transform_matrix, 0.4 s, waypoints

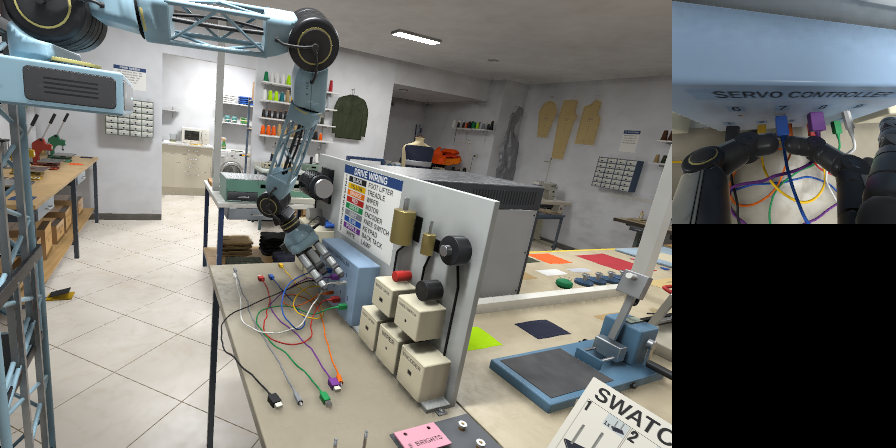R 715 58 123, 59 -19 -79, -13 -98 13, 6, tips 0 -18 158, 30 121 160, 0 11 158, -30 117 163. Base. Camera 230 -982 565, 43 87 -24, 90 -41 11
matrix: 0.796 -0.134 0.590 0.715 -0.027 -0.982 -0.186 0.058 0.605 0.131 -0.785 0.123; gripper: 0.006; thumb: 0.000 -0.018 0.158; index: 0.030 0.121 0.160; middle: 0.000 0.011 0.158; ring: -0.030 0.117 0.163
base: 0.000 0.000 0.000

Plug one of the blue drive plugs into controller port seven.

matrix: 0.793 -0.138 0.594 0.727 -0.029 -0.981 -0.189 0.055 0.609 0.133 -0.782 0.121; gripper: 0.000; thumb: 0.000 0.001 0.146; index: 0.030 0.109 0.169; middle: 0.000 -0.016 0.141; ring: -0.030 0.110 0.169
